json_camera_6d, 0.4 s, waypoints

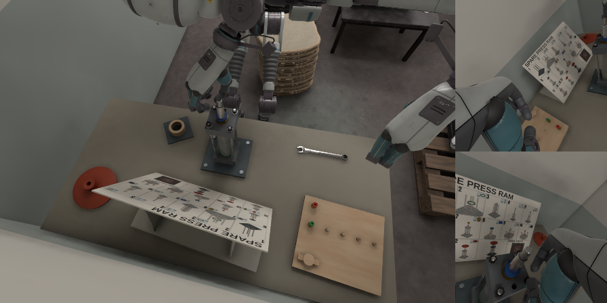R -43 -129 662, 6 44 90, -85 49 -18, 4, tips 24 41 134, 26 76 136, 9 54 93. L 331 -2 520, 6 44 90, 73 -63 26, 4, tips 24 -41 133, 26 -76 135, 9 -54 93. Base. Camera 789, -6 -44 -90
{"right": {"position": [-0.043, -0.129, 0.662], "rotation": [0.524, 0.753, -0.399, -0.850, 0.494, -0.183], "gripper": 0.004, "thumb": [0.024, 0.041, 0.134], "index": [0.026, 0.076, 0.136], "middle": [0.009, 0.054, 0.093]}, "left": {"position": [0.331, -0.002, 0.520], "rotation": [-0.680, -0.640, 0.359, 0.731, -0.632, 0.258], "gripper": 0.004, "thumb": [0.024, -0.041, 0.133], "index": [0.026, -0.076, 0.135], "middle": [0.009, -0.054, 0.093]}, "base": [0.000, 0.000, 0.000]}

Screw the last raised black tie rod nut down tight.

{"right": {"position": [-0.076, -0.129, 0.653], "rotation": [0.813, 0.504, -0.293, -0.580, 0.746, -0.326], "gripper": 0.004, "thumb": [0.023, 0.040, 0.134], "index": [0.026, 0.076, 0.135], "middle": [0.009, 0.054, 0.093]}, "left": {"position": [0.331, -0.003, 0.520], "rotation": [-0.680, -0.640, 0.359, 0.731, -0.632, 0.258], "gripper": 0.004, "thumb": [0.023, -0.041, 0.133], "index": [0.026, -0.076, 0.135], "middle": [0.009, -0.054, 0.093]}, "base": [0.000, 0.000, 0.000]}
